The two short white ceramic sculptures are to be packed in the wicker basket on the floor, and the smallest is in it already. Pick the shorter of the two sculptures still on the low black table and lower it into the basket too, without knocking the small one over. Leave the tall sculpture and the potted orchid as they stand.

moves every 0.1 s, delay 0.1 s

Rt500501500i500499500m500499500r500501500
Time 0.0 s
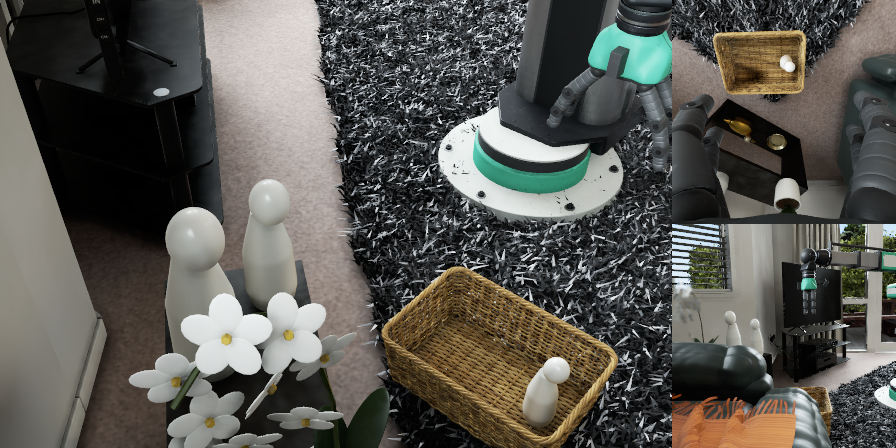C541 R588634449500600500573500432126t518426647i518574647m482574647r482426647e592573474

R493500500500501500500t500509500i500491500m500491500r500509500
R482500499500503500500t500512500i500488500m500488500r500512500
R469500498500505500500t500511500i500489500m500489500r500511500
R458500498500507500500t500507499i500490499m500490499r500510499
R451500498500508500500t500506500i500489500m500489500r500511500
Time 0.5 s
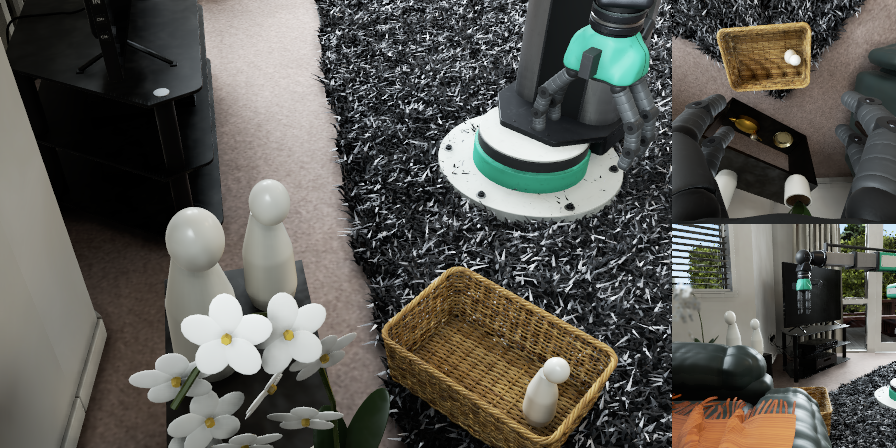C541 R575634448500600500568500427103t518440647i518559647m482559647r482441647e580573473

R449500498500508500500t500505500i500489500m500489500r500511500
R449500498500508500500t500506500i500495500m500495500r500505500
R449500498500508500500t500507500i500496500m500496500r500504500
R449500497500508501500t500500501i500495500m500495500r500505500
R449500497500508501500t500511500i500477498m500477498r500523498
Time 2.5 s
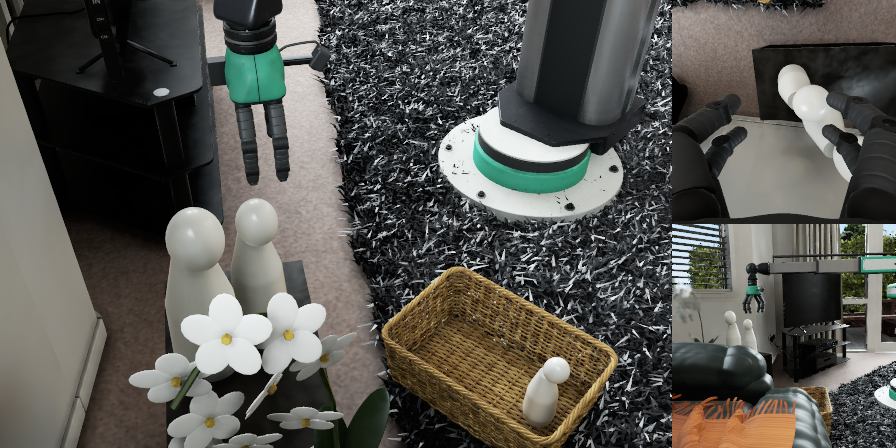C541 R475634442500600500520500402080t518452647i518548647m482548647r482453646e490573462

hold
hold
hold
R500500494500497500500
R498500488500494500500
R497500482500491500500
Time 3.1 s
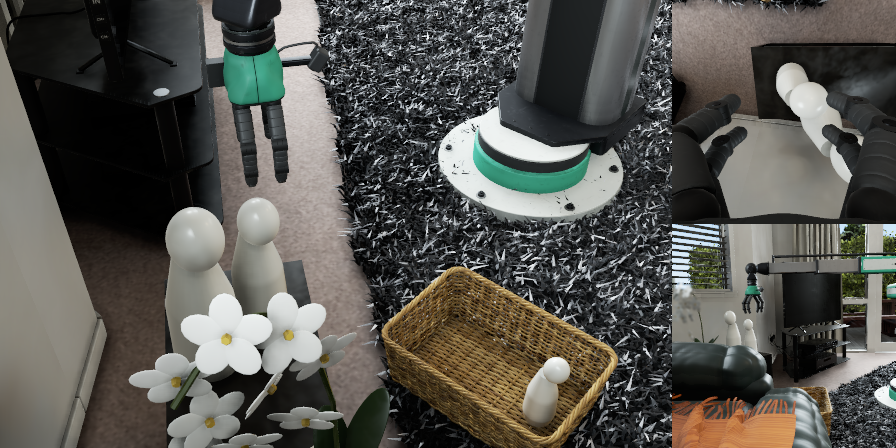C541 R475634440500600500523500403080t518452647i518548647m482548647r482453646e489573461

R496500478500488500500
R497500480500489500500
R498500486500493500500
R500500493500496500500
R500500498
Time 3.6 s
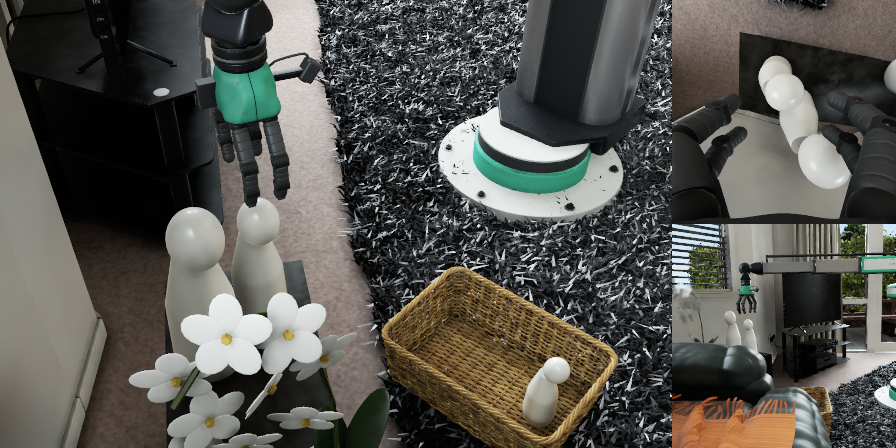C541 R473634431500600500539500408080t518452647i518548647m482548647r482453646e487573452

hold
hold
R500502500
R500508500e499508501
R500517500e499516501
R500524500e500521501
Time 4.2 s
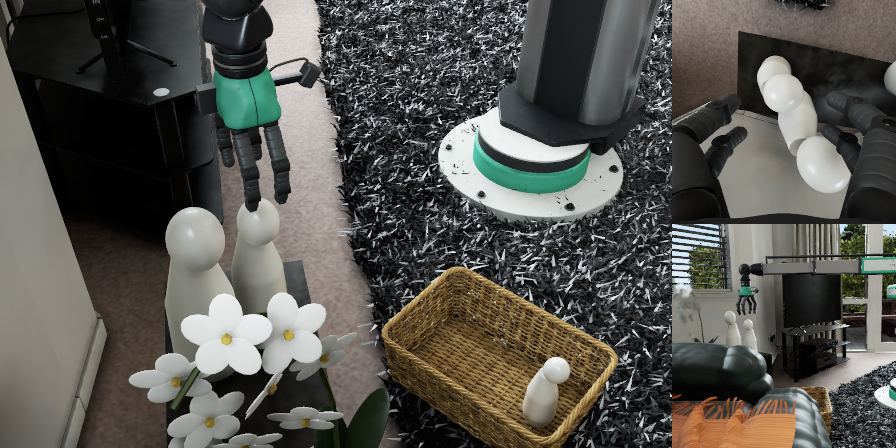C541 R473636431500600500539500408080t518452647i518548647m482548647r482452646e487574451

R500528500e500522501
R500528500e500522501
R500528500e500521500
R500526500e500521500
R500520500e500521500
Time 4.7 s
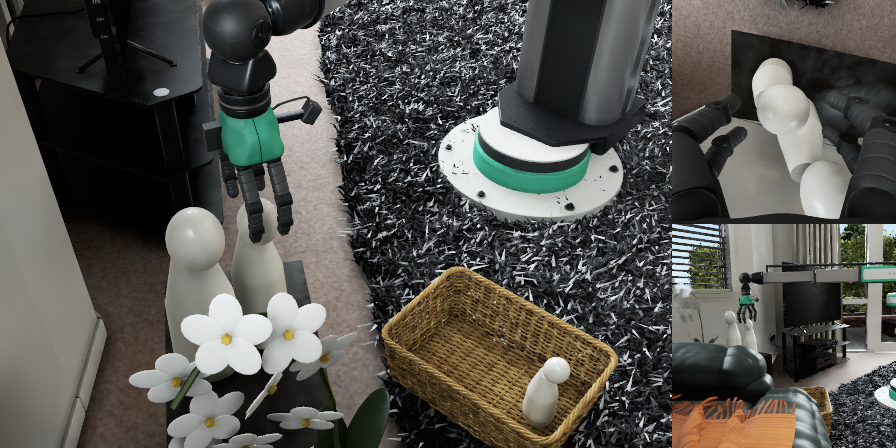C541 R473649431500600500539500408080t518452647i518548647m482548647r482452646e487586451

R500511500e500511500
hold
hold
hold
hold
Rt500506500i500495500m500495500r500506500
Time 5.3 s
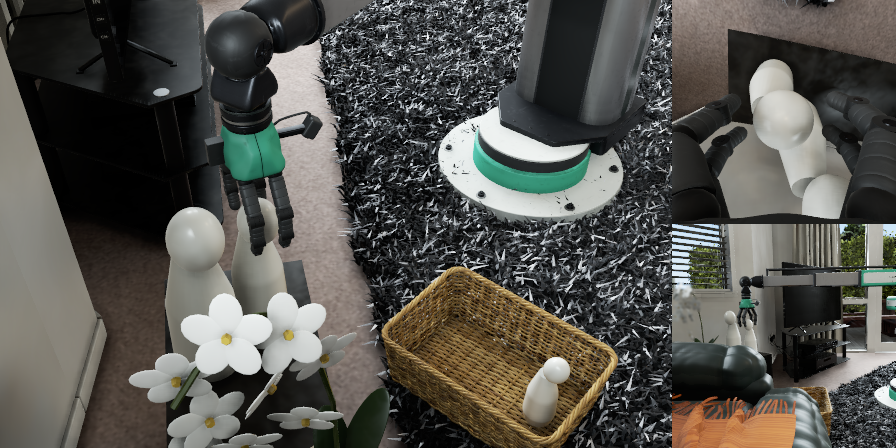C541 R473653431500600500539500408080t518452647i518548647m482548647r482452646e487592451

hold
Ri500495500m500495500
Rt500504500i500495500m500495500r500505500
Rt500504500i500495500m500495500r500505500
Rt500505500i500495500m500495500r500505500
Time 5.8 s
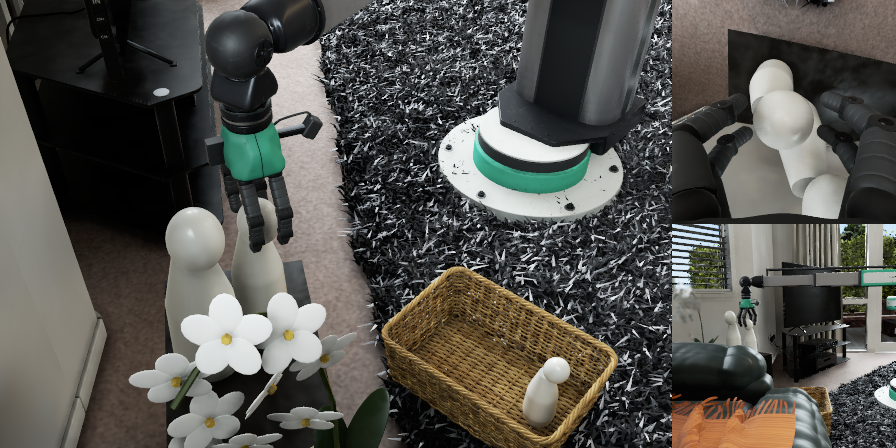C541 R473653431500600500539500408066t518459647i518541647m482541647r482459646e487592451

Rt500505500i500495500m500495500r500505500
Rt500505500i500495500m500495500r500505500
Rt500505500i500495500m500495500r500505500
Rt500505500i500495500m500495500r500505500
Rt500505500i500495500m500495500r500505500
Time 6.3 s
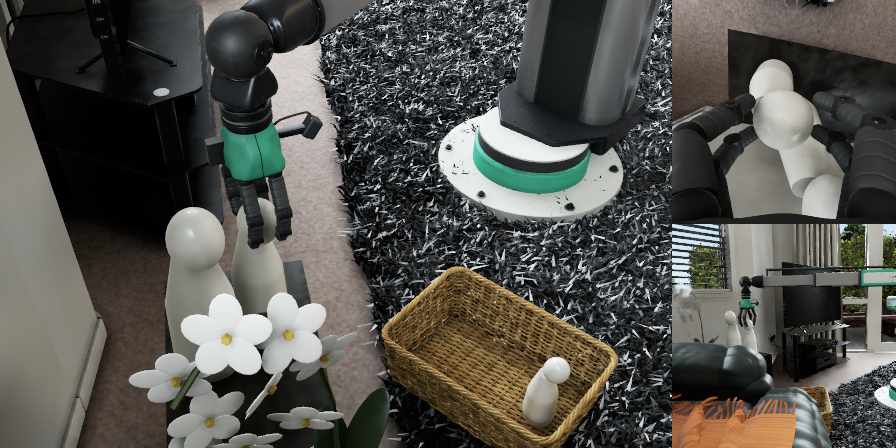C541 R473653431500600500539500408051t518467647i518534647m482534647r482466646e487592451

Rt500505500i500495500m500495500r500499500
Rt500505500i500495500m500495500r500498500
Rt500502500i500495500m500495500
Rt500504499i500495499m500495499r500506499
Rt500513496i500483495m500483495r500519496
Rt500522492i500472489m500472489r500531490
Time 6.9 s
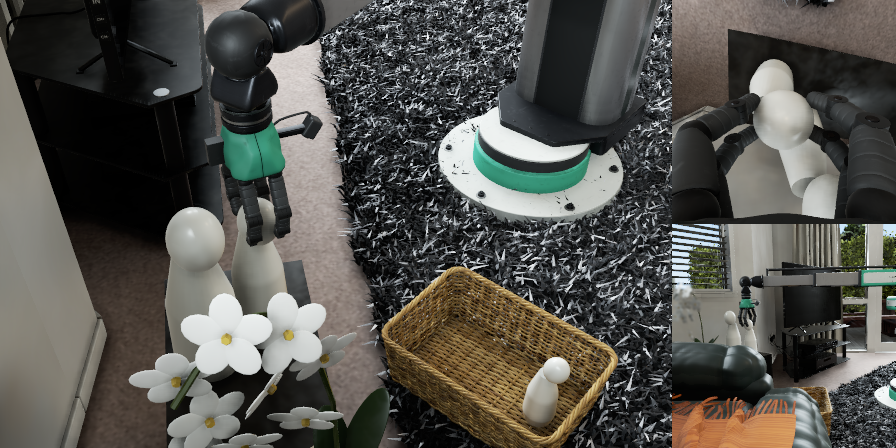C541 R473653431500600500539500408042t518471647i518529647m482529647r482466646e487592451

Rt500524491i500468487m500467487r500533489
Rm500468487
hold
hold
R500498500
R500492500e500492500
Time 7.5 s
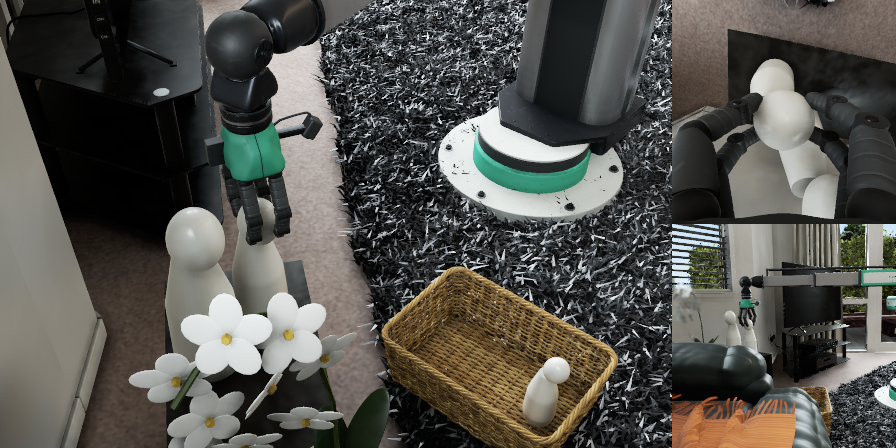C541 R473653431500600500539500408037t519474646i518527646m482527646r482470646e487592451

R500483500e500484501
R500478500e500479501
R500478500e500479500
R500484500e500485501
R501493500
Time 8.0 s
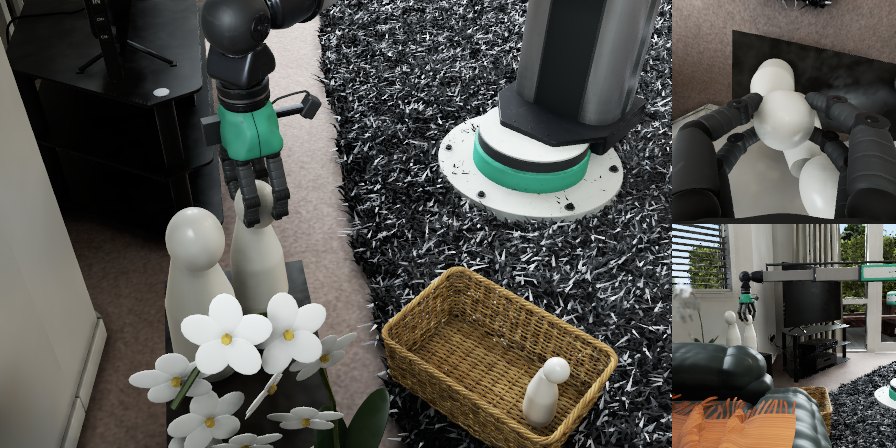C541 R473645431500600500539500408037t519474646i518527646m482527646r482470646e487583451

hold
R500500500
hold
hold
R511500504
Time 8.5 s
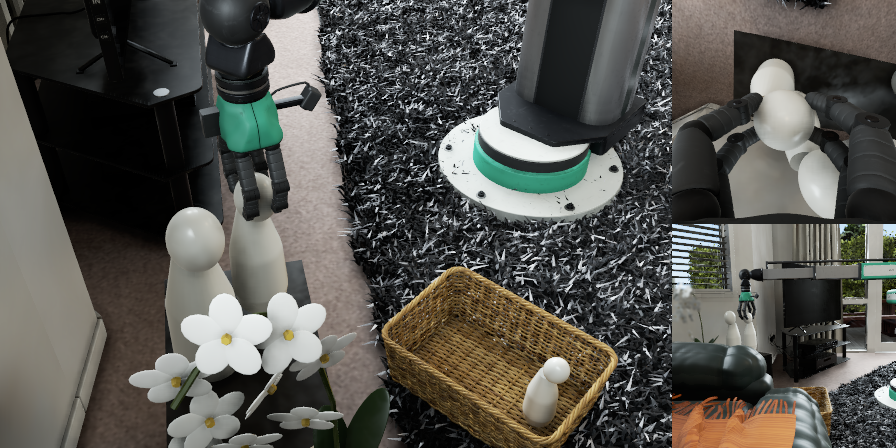C541 R473643431500600500539500408037t519474646i518527646m482527646r482470646e487582451

R523500509
R536499514
R543500518500500499500
R548499519
R549500518
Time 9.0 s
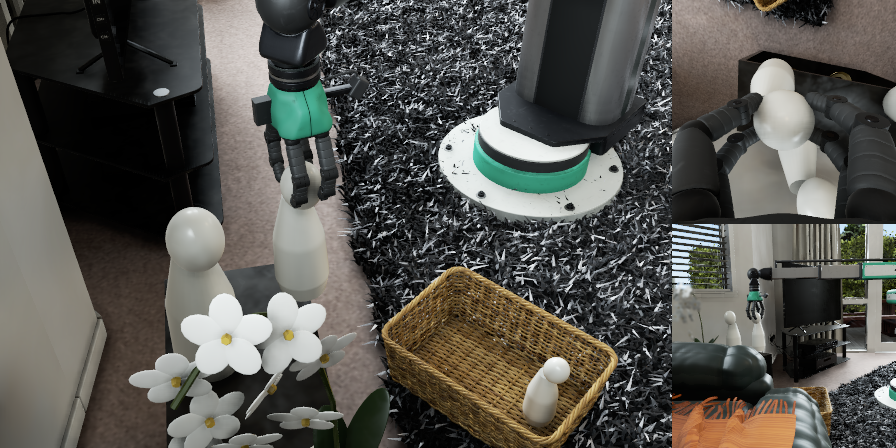C541 R490643438501600500540500408037t519474646i518527646m482527646r482470646e501582458

R548500518
R548500519
R548500519
R549500519501500499500
R548500519
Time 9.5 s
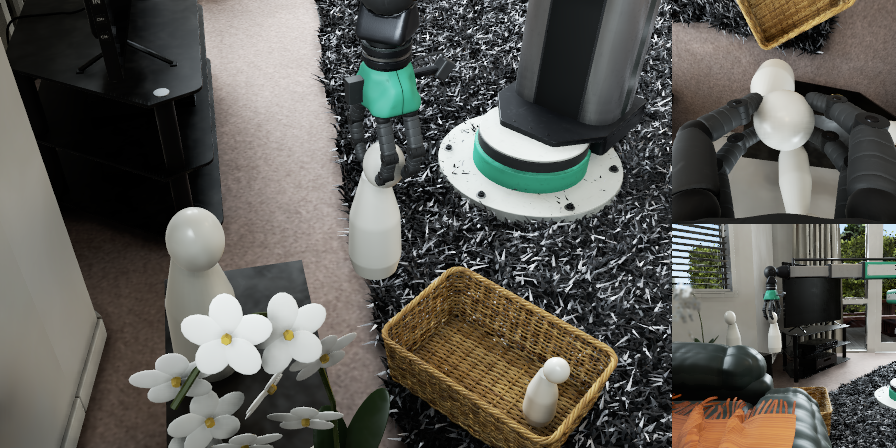C541 R520643450501600500539500408037t519474646i518527646m482527646r482470646e531582472

R548500518i501469488m501469488r501531489
R548500518
R549500519i501469488m501469488r501531489
R548500519i501469488m501469488r501531489
R546500518i501469488m501469488r501531489
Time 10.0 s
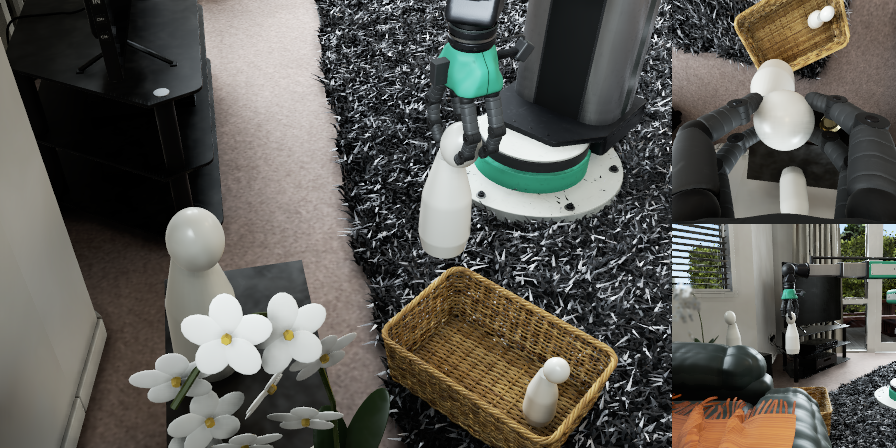C541 R544643460501600500539500408037t519474646i518527646m482527646r482470646e550582481

R538500514501500499500i501469488m501469488r501531489
R527500510i501469488m501469488r501531489
R513500505i501469488m501469488r502531489
R504500502i502469488m502469488r502531489
Ri502469488m502469488r502531489
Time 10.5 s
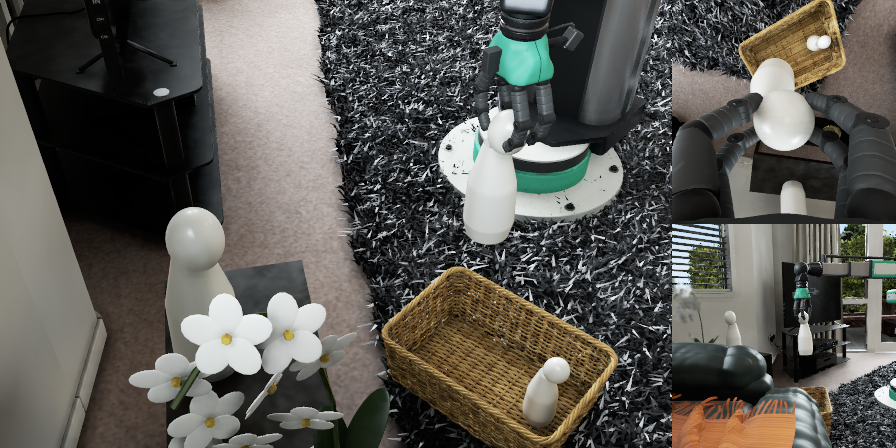C541 R559643466502600501539500408037t519474646i518527646m482527646r482470646e566582489

Ri502469488m502469488r502531489
Ri502469488m502469488r502531489
R500502500t498522492i502469488m502469488r502531489e499503501
R500505500i502469488m502469488r502531489e500506501
R500509500500500500500i502469488m502469488r502531489e500510501
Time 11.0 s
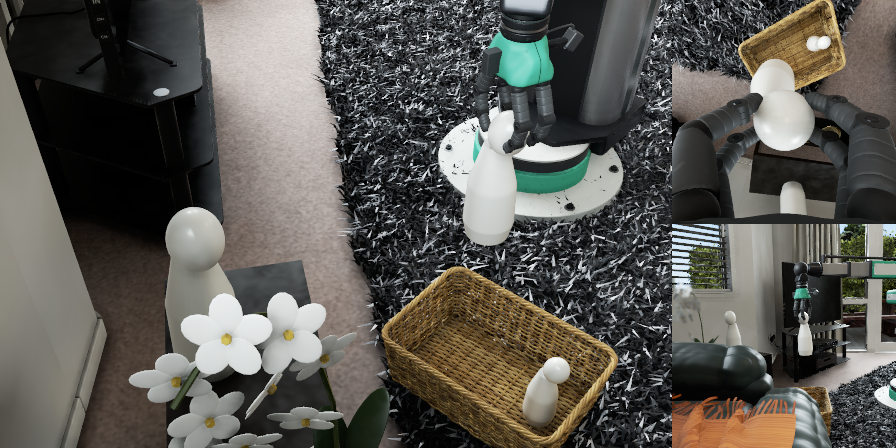C541 R559644466502600501539500408037t519474646i518527646m482527646r482470646e566582489

R500513500t499522492i502469488m502469488r502531489e500514501
R500516500i502469488m502469488r502531489e500518501
R500519500i502469488m502469488r502531489e500519501
R500523500i502469488m502469488r502531489e500521501
R500526500i502469488m502469488r502531489e500522501
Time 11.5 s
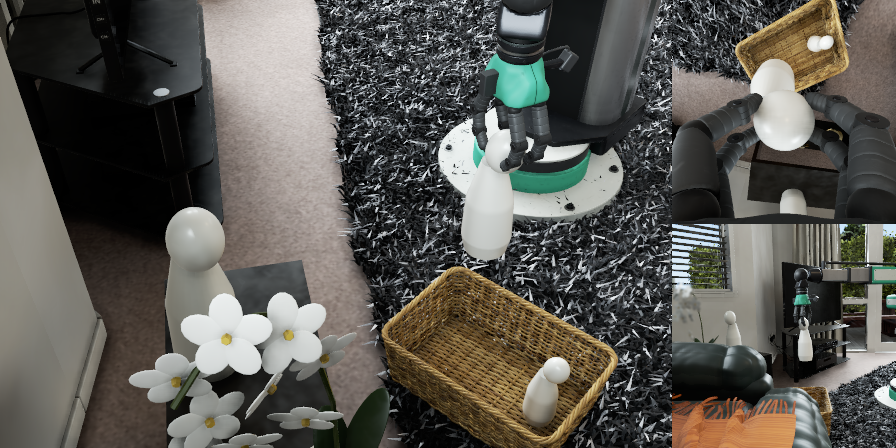C541 R559652466502600501539500408037t519474646i518527646m482527646r482470646e565590489

R500526500i502469488m502469488r502531489e500521501
R500526500i502469488m502469488r502531489e500521501
R500526500i502469488m502469488r502531489e500521501
R500527501i502469488m502469488r502531489e500521501
R500527501i502469488m502469488r502531489e500521501
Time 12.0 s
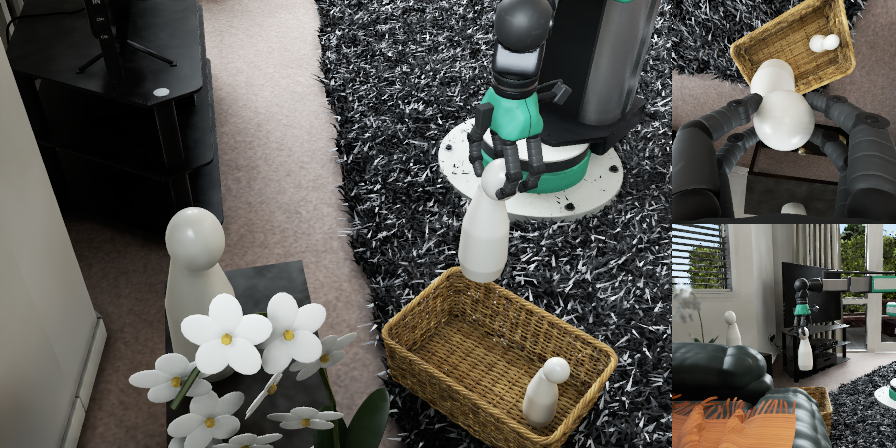C541 R559666466502600501539500408037t519474646i518527646m482527646r482470646e566605489

R500526500i502469488m502469488r502531488e500521500
R500526500i502469488m502469488r502531488e500521500
R500526500i502469488m502469488r502531489e500521500
R500526500i502469488m502469488r502531489e500521500
R500526500i502469488m502469488r502531489e500521500
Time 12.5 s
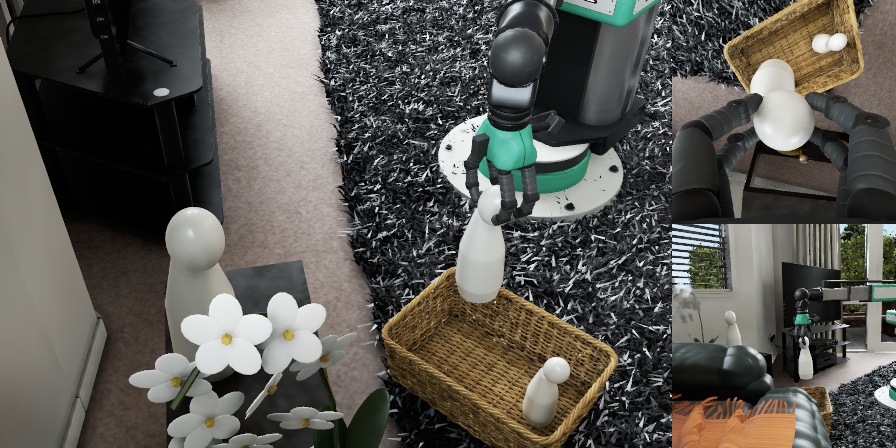C541 R559677466502600501539500408037t519474646i518527646m482527646r482470646e565615489

R500527500i502469488m502469488r502531488e500521500
R500527500i502469488m502469488r502531488e500521500
R500527500i502469488m502469488r502531489e500521500
R500527500i502469488m502469488r502531489e500521500
R500527500i502469488m502469488r502531488e500521500
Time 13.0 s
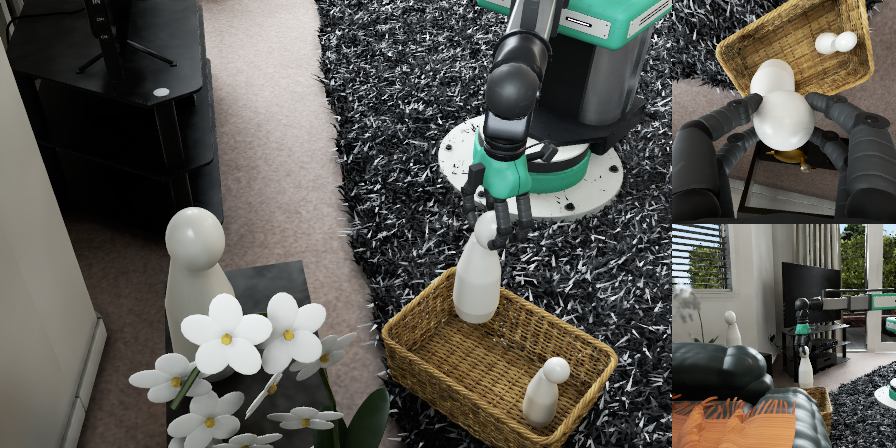C541 R559690466502600501539500408037t519474646i518527646m482527646r482470646e565627489

R500527500i502469488m502469488r502531488e500521500
R500527500i502469488m502469488r502531488e500521500
R500526500i502469488m502469488r502531488e500521500
R500527500i502469488m502469488r502531488e500521500
R500527500i502469488m502469488r502531488e500521500
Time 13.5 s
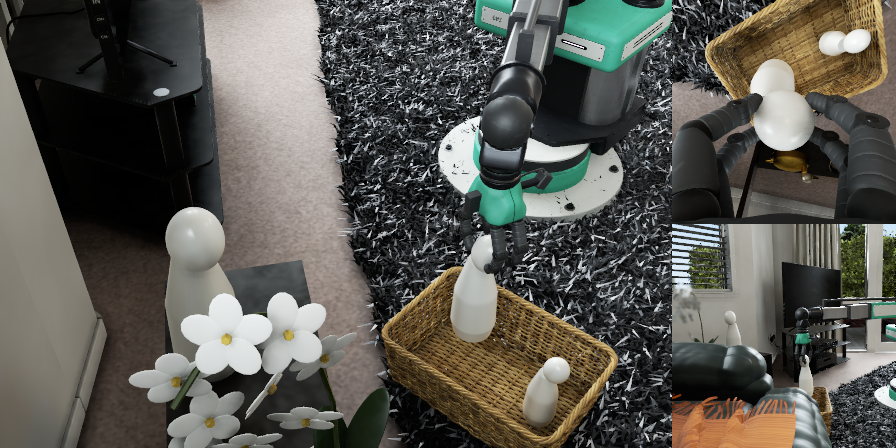C541 R559702466502600501539500408037t519474646i518527646m482527646r482470646e565640489

R500527500i502469488m502469488r502531488e501521500
R500527500i502469488m502469488r502531488e500521500
R500527500i502469488m502469488r502531488e500521500
R500526500i502469488m502469488r502531488e500521500
R500527500i502469488m502469488r502531488e500521500
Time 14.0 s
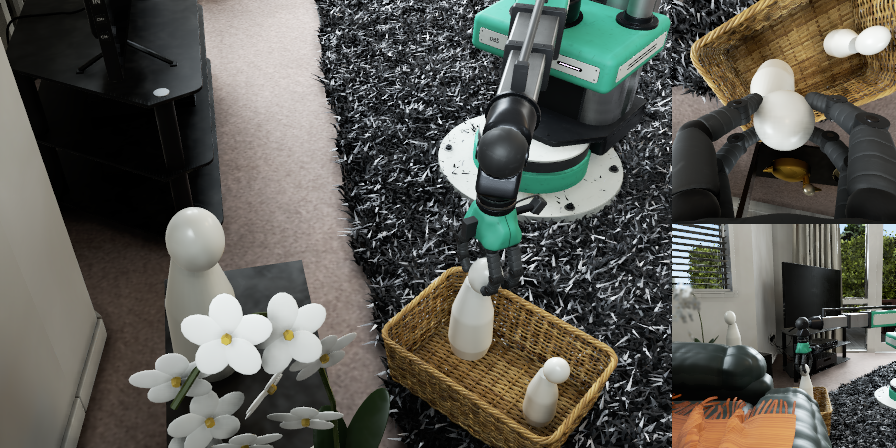C541 R559716466502600501539500408037t519474646i518527646m482527646r482470646e565655489

R500526500i502469488m502469488r502531488e500521500
R500523500i502469488m502469488r502531488e500521500
R501519500i502469488m502469488r502531488e500521500
R501514500i502469488m502469488r502531488e500515500
R500508500i502469488m502469488r502531488e500509500
